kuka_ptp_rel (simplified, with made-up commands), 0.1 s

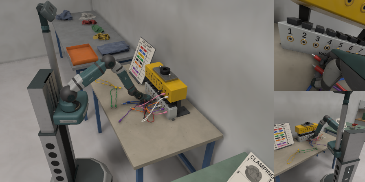R joints -30 56 99 -18 35, 587 344 819, -2 39 -92, 100 5 1, 15, tips 18 26 106, 17 68 107, 7 44 74. Torso joints 669. Base. Camera 516 -1315 2060, 0 83 -56, 100 0 -1

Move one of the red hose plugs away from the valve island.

GRIP(13.3)
SET_thumb({thumb_x -0.2, thumb_y 3.4, thumb_z -0.5})
SET_index({index_x 0.0, index_y -2.5, index_z -0.2})
